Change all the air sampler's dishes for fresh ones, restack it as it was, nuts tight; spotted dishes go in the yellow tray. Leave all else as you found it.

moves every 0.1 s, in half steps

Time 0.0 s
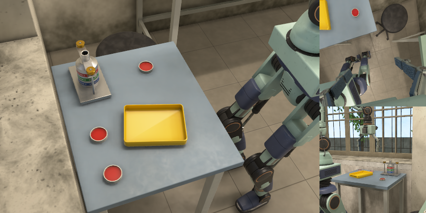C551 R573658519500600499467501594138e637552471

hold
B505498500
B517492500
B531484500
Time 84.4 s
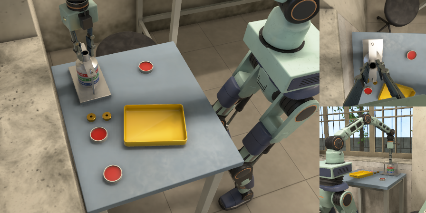C551 R452694461500600500579500561026e536596465

hold
hold
R500488500
R500476500
R500468500
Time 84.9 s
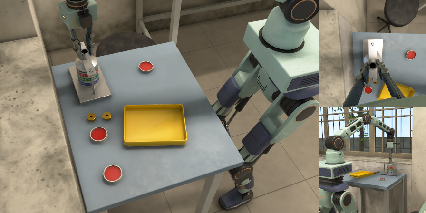C551 R452692461500600500579500561026e536596465

R501466502
R506460500
R517456501
R549472505
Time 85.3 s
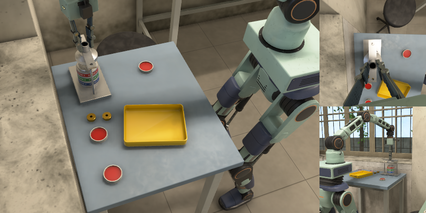C551 R454684461500600500579500561026e539591465

R583496510
R601516512e566424511
R603530511e559438512
R601538510e552454508
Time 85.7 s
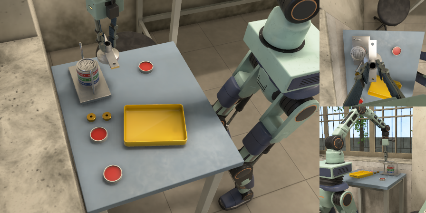C551 R474686464499600500579501561026e552575467

R601538510
R601536510
R601538512
R600538511
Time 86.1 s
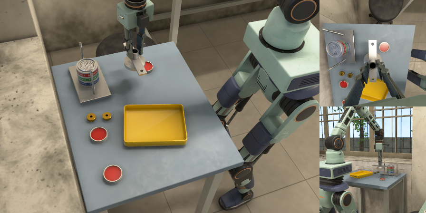C551 R496695466499600500579501561026e563567468

R600536511
R601538510
R599540509
R593548509
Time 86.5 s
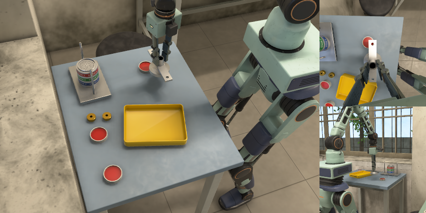C551 R518704468499600500579500561026e570563468

R580554510
R551552506
R523544501
R507530499
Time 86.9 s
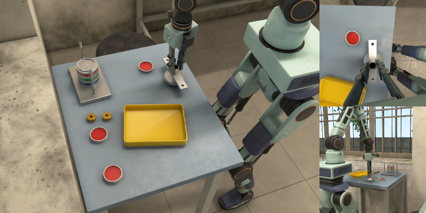C551 R530715469500600500579500561026e567565469

R500516500
hold
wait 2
R500500500
hold
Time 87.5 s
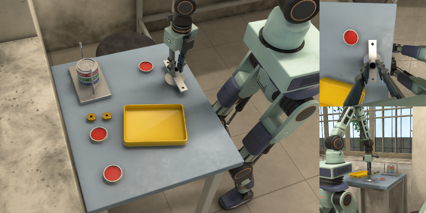C551 R530717469500600500579500561026e565566469

hold
hold
R500500500500500500519
hold
hold
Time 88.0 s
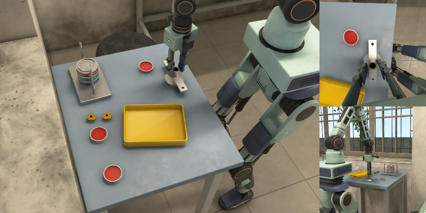C551 R530717469500600500579500561044e565566469

hold
R500496500
R500484500
R497468500
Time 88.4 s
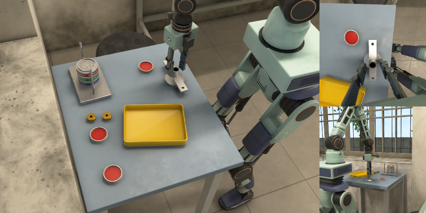C551 R530714469500600500579500561045e566565469

R490448501
R473436497
R442442492
R416456492500500500540
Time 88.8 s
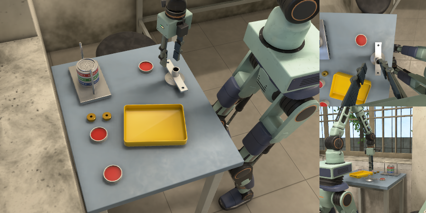C551 R521702468500600500579500561045e574561468

R403472492500500500540
R401482491500500500540
R403488489500500500537
R400488489
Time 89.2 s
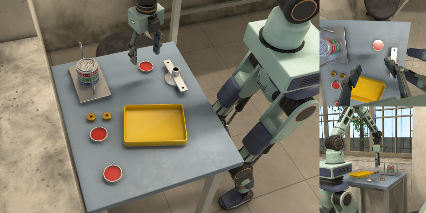C551 R502698466501600500579499561082e564567467

R400486489
R400486489
R400486489
R400488489
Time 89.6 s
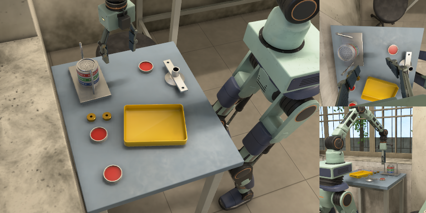C551 R477695464501600500579499561092e552576466

R399488490
R400496489
R406512490
R421526492
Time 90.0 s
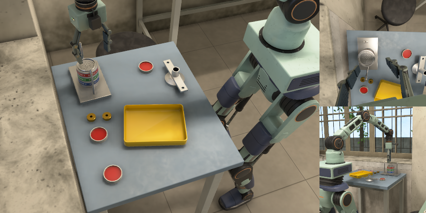C551 R457696462501600500579499561092e539591464

R451536495
R480534499
R494522500
R500510500
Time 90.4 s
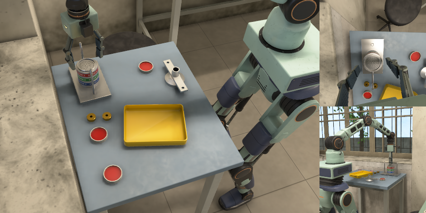C551 R452702461501600500579499561092e534600464

R500504500
hold
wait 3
R500502500
R500504500
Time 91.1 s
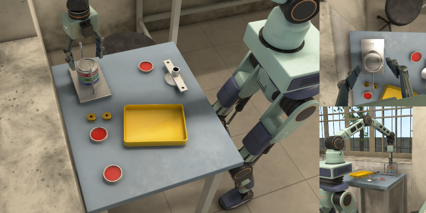C551 R452702461500600500579500561092e534600464

R500506500
R500506500
R498506501
R498510501
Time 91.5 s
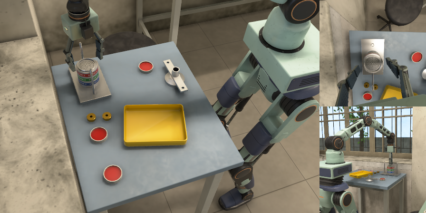C551 R452704462500600500579500561092e534600464

R500512500
R500512500
R499510498
R499510498
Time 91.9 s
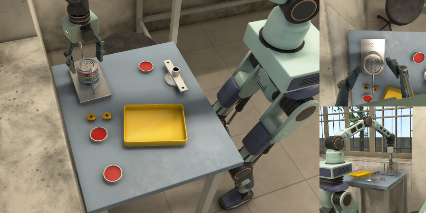C551 R452706462500600500579500561092e533602464

R500510500
R500512500
R500510500
hold
